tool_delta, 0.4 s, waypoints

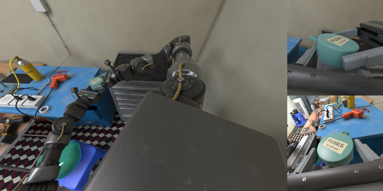R -281 406 448, -93 37 3, 3 -1 100, 93. L -288 432 451, 24 2 97, 97 0 -24, 80. Camera 533, 0 76 65, 100 0 0

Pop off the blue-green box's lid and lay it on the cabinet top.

R519501495501469501500 L500500500500500500493
